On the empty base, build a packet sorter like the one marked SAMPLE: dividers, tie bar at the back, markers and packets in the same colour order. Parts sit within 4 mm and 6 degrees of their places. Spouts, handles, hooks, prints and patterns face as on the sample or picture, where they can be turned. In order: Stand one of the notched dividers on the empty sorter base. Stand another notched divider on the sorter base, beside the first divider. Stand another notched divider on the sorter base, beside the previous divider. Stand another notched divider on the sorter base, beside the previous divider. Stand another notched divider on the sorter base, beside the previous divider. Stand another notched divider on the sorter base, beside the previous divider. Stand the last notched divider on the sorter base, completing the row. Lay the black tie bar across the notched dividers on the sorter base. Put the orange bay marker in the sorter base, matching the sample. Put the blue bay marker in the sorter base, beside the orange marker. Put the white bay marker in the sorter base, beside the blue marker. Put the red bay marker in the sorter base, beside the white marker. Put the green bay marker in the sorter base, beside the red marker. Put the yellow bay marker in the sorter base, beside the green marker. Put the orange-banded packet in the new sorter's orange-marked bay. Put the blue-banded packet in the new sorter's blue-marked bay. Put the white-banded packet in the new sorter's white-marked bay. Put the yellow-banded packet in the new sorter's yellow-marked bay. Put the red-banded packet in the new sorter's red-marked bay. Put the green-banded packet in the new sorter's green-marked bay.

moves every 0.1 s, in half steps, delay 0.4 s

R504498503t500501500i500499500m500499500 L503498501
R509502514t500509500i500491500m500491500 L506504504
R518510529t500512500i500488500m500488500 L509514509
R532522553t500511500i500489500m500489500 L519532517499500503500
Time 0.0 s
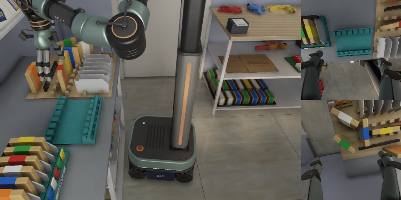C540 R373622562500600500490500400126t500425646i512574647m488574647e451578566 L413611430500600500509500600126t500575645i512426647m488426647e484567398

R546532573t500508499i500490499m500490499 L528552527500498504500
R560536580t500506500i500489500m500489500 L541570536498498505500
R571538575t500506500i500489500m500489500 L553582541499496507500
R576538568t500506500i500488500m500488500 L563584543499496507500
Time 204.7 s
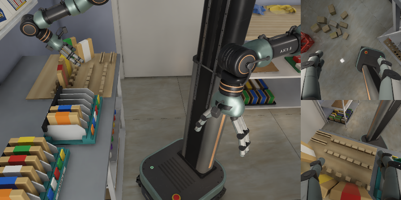C540 R409640507555576536555500417126t500427645i512571647m488572646e449566503 L549630363496598478428512568126t500575645i512426647m488426647e624560406

R499502605500404500500
R499502600500402500500
R498504589501404502500
R497506583503404501500
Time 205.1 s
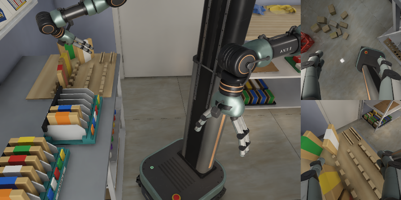C540 R407640530522576561594500467126t500427645i512571647m488572646e466572521 L549630363496598478428512568126t500575645i512426647m488426647e624560406

R497506577503406501500
R496508566501414502500
R497512550501430502500
R498518538500446500500
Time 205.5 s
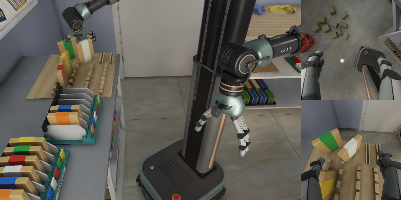C540 R405641552471575560590500544126t500427645i512571647m488572646e481561547 L549629363496598478428512568126t500575645i512426647m488426647e624560406

R499522525500464500500
R500516513498480501500
hold
hold
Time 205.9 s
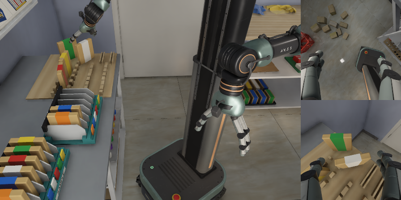C540 R404644561447574541561500580126t500427645i512571647m488572646e484545562 L549629363496597478428512568126t500575645i512426647m488426647e624560406

hold
hold
hold
R498498496
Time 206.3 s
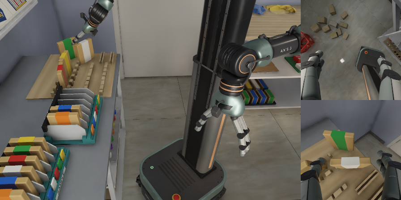C540 R404646563445574537556500583126t500427645i512571647m488572646e485544562 L549629363496598478428512568126t500575645i512426647m488426647e624560406

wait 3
R502514499
R502530499502500499500
R501538497
R501532497
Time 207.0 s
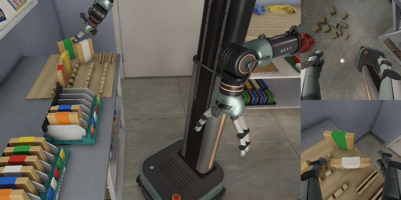C540 R404646562445574537556500583126t500427645i512571647m488572646e485544562 L549629363496598478428512568126t500575645i512426647m488426647e624560406

R501520497
hold
hold
Rt500505500i500496500m500495500
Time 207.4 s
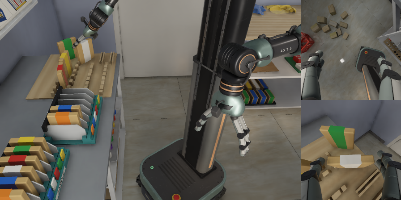C540 R404654562445574538556500583126t500427645i512571647m488572646e489552557 L549629363496598478428512568126t500575645i512426647m488426647e624560406

Rt500506500
Rt500505500i500496500m500495500
Rt500503500i500496500m500495500
Rt500503500i500496500m500495500
Ri500496500m500495500
Rt500498500i500496499m500501500
Rt500501501i500501500m500499501
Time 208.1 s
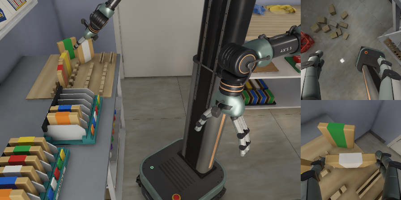C540 R404654562445574538556500583112t500434645i512564647m488563647e489553557 L549629363496598478428512568126t500575645i512426647m488426647e624560406

Rt500506502i500498501m500495501
Rt500512503i500494502m500491502
Rt500512502i500491502m500490501
Ri500491501m500489501
hold
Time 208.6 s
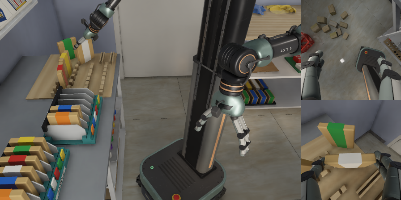C540 R404654562445574538556500583111t500435646i512563647m488563647e489553557 L549629363496598478428512568126t500575645i512426647m488426647e624560406

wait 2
R500472500
R501448497501504502500
R500432487501518502500
R501432473500538500500
R498446459500560500500
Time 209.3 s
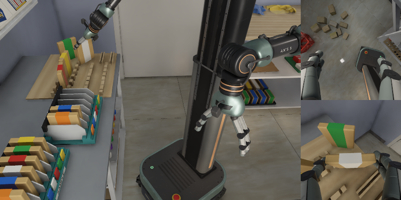C540 R404652562445574538556500583109t500436646i512562647m488561647e488552558 L549629363496598478428512568126t500575645i512426647m488426647e624560406

R497466451500578500500
R497482442498588501500
R497490442500590500500
R498496439500594500500
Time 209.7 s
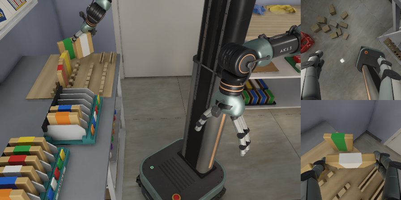C540 R404640559452574547570500571109t500436646i512562647m488561647e482546561 L549629363496597478428512568126t500575645i512426647m488426647e624560406

R498498435501600502500
R499498432501600502500
R497494428500600500500
R498492426500600500500
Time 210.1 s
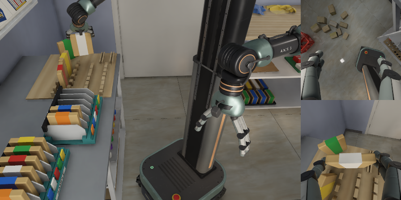C540 R404637547494575566600501508109t500436646i512562647m488561647e474565540 L549629363496598478428512568126t500575645i512426647m488426647e624560406

R502492424501602502500
R505490418501600502500
R507488412499600503500
R510486404499598503500
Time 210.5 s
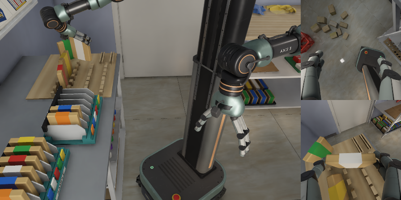C540 R404637532539574554580501441109t500436646i512562647m488561647e455567516 L549629363496598478428512568126t500575645i512426647m488426647e624560406

R512484399501594502500
R514482394501590502500
R517482395499584503500
R519482391499582503500
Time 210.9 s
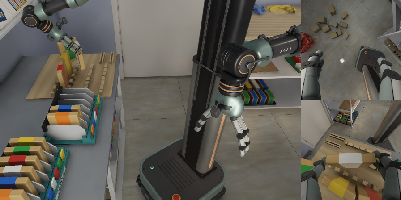C540 R405636516563575521531502405109t500436646i512562647m488561647e440557505 L549630363496598478428512568126t500575645i512426647m488426647e624560406

R520482393498580501500
R520482389498580501500
R519482387498578501500
R521484386498574501500
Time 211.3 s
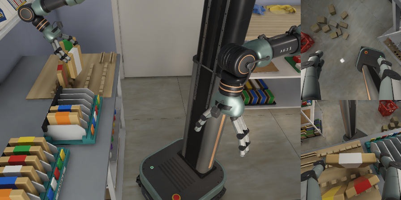C540 R408632490561576477462502407109t500436646i512562647m488561647e447562513 L549629363496598478428512568126t500575645i512426647m488426647e624560406

R523486385498570501500
R523488385496562502500
R522488383495558503500
R519492391494550501500
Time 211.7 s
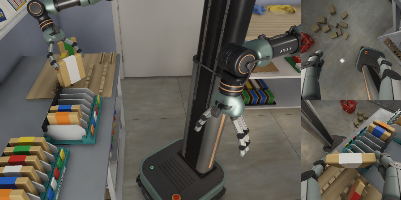C540 R410629469543576451423502436109t500436646i512562647m488561647e460568523 L549629363496598478428512568126t500575645i512426647m488426647e624560406

R516496397496546500500
R512508423496534502500
R507518455499520503500
R505516482
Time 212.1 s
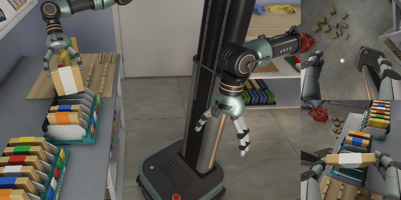C540 R413627445517575437404500474109t500436646i512562647m488561647e473575521 L549629363496598478428512568126t500575645i512426647m488426647e624560406

R502508495498502501500
hold
hold
hold
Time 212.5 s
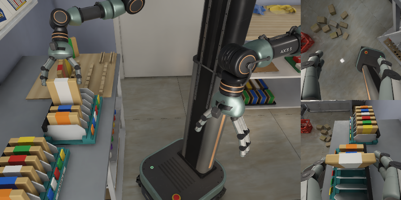C540 R415630431503574433400499494109t500436646i512562647m488561647e479579513 L549630362496598478428512568126t500575645i512426647m488426647e624560406

hold
R503498501
R504498503
hold
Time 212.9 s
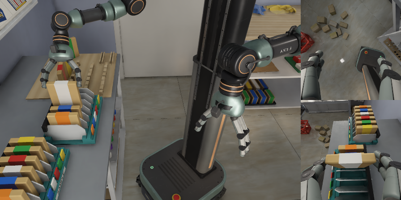C540 R415630431503574433400499494109t500436646i512562647m488561647e480579513 L549629363496598478428512568126t500575645i512426647m488426647e624560406

hold
hold
R499514503499500498500
R499534503
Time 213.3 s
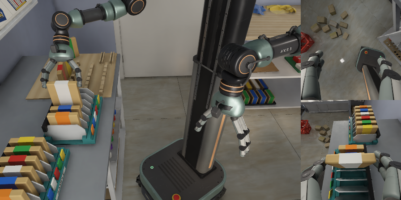C540 R415630431503574433400499494109t500436646i512562647m488561647e480579513 L549630363496598478428512568126t500575645i512426647m488426647e624560406

R500550500
R500558500
R501554502
R503548501
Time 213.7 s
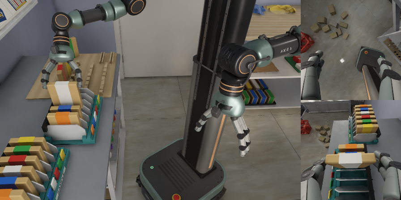C540 R415635431504574432400500494109t500436646i512562647m488561647e480580513 L549629363496598478428512568126t500575645i512426647m488426647e624560406

R501540502
R501534502
R501532502
R503528501
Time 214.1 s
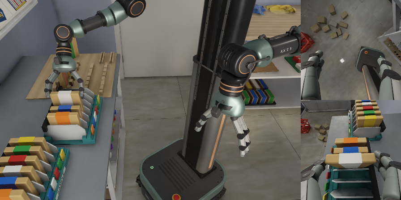C540 R415645431504574432400500494109t500436646i512562647m488561647e480580508 L549630363496598478428512568126t500575645i512426647m488426647e624560406

R503518501m500489502
R500506500
hold
hold
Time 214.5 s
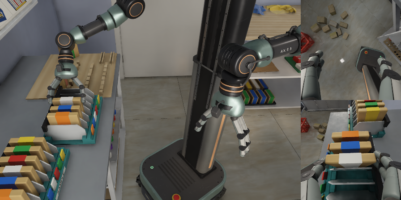C540 R415652431504574432400500494109t500436646i512562647m488561647e479581505 L549630363496598478428512568126t500575645i512426647m488426647e624560406

Rt500507501i500494501m500492501
Rt500502500i500498500m500497500
Rt500499500i500501500m500501500
Rt500498500i500502500m500502500
Rt500497500i500504500m500503500
Rt500497500i500504500m500504500
Rt500494500i500507500m500507500
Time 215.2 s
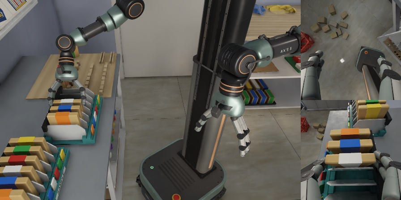C540 R415653431504574432400500494111t500434646i512562647m488562647e478581505 L549630363496598478428512568126t500575645i512426647m488426647e624560406

Rt500496500m500506500
Rm500504500
hold
hold
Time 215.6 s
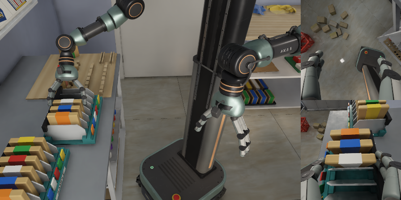C540 R415653431504574432400500494121t500430646i512568647m488567647e478581505 L549630363496598478428512568126t500575645i512426647m488426647e624560406

hold
R503474501
R502450504500498500500
R494444516502486499500
R489454532504470500500t500505500i500496500m500496500
R475470558508444503500t500512500i500488500m500488500
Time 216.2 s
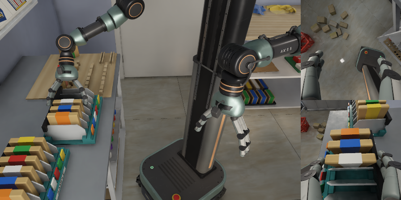C540 R415653431504574432400500494126t500427645i512571647m488572647e479581505 L549630363496598478428512568126t500575645i512426647m488426647e624560406

R466484582512418506500t500512500m500488500
R459494597511404508500t500509500i500489500m500489500
R462498598510402511500t500506500i500489500m500489500
R464498601510400513500t500505500i500489500m500489500
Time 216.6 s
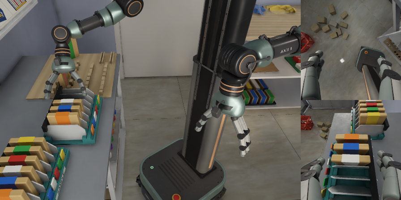C540 R414643436513575436402500480121t500430646i512569647m488569647e472578509 L549630363496598478428512568126t500575645i512426647m488426647e624560406

R468498597509400514500t500505500i500489500m500489500
R471498598505400515500t500507500i500489500m500489500
R470498600501398517500t500508500i500489500m500488500
R468500601500398518500t500508500i500489500m500488500
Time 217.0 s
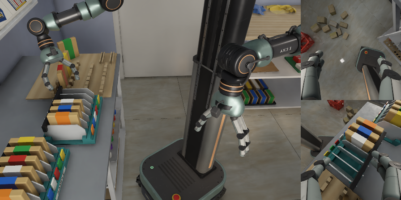C540 R405642459545582465443497418092t500443646i512552647m488552647e451568500 L549629363496598478428512568126t500575645i512426647m488426647e624560406

R468500601498400519500t500509500i500488500m500488500
R471502602494400516500t500509500i500490500m500495500
R472500604492398515500t500508500i500495500m500495500
R471500602488398512500t500511500i500497500m500496500
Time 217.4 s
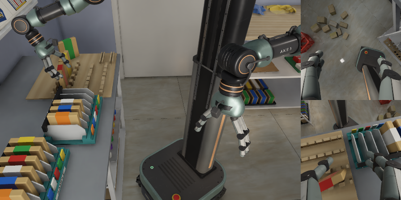C540 R399642478549587497502495400073t500451646i512541647m488540647e443561495 L549630362496598478428512568126t500575645i512426647m488426647e624560406

R471500602486400509500t500501499i500498499m500498499
R472502604486400507500t500504499i500494499m500495499
R475504596486406504500t500505500i500499500m500499500
R481512573489428501500t500506500i500498500m500497500
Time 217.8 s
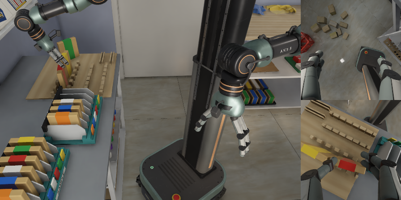C540 R392643499532592521566495425054t500461646i512531647m488532647e449565506 L549630363496598478428512568126t500575645i512426647m488426647e624560406

R488516545491454500500t500502500i500502500m500501500
R493512519496478500500t500502500m500501500
R498504505
hold
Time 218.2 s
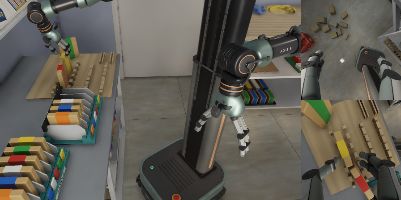C540 R386644519511596527598493484044t500467645i512527646m488528646e454565521 L549629363496598478428512568126t500575645i512426647m488426647e624560406

hold
R504512500
R504528498501500502500
R503536496
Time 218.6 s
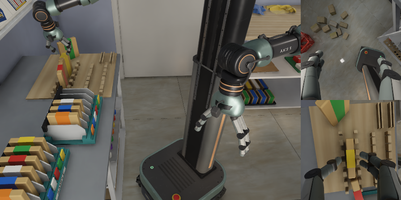C540 R385646523508596525600492499042t500470645i512529646m488529646e454564522 L549629363496598478428512568126t500575645i512426647m488426647e624560406

R503532496501502502500
R504520498
hold
hold
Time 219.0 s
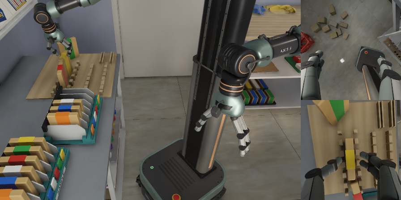C540 R385650523507596526600493499042t500470645i512529646m488529646e454565519 L549629363496598478428512568126t500575645i512426647m488426647e624560406

Rt500504500i500496500m500496500
Rt500505500
Rt500505500i500495500m500496500
Rt500505500i500496500m500496500
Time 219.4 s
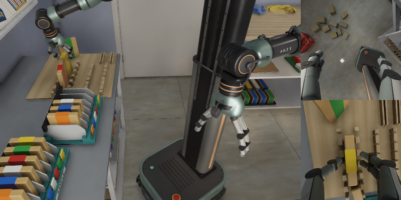C540 R385654523507596526600493498042t500470645i512529646m488529646e453565517 L549629363496598478428512568126t500575645i512426647m488426647e624560406

Rt500505500i500496500m500496500
Rt500505500i500496500m500496500
Rt500505500i500496500m500496500
Rt500505500i500496500m500496500
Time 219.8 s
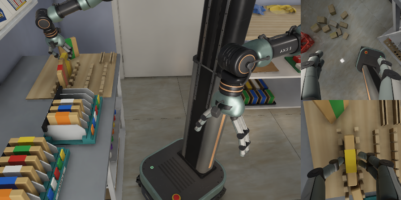C540 R385654523507596526600493498030t500476645i512524646m488524646e453565517 L549629363496598478428512568126t500575645i512426647m488426647e624560406

Rt500505500i500496500m500496500
Rt500502500i500496500m500496500
Rt500502499i500499500m500499500
Rt500506498i500496499m500496499
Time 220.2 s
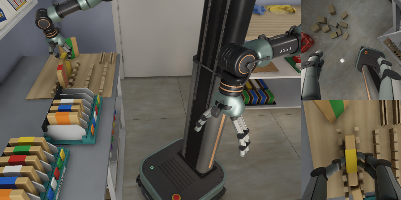C540 R385654523507596526600494498021t500482646i512519646m488519646e453565517 L549629363496598478428512568126t500575645i512426647m488426647e624560406

Rt500511496i500494498m500494498
Rt500511495i500493497m500493497
Rt500511496i500491497m500491497
hold
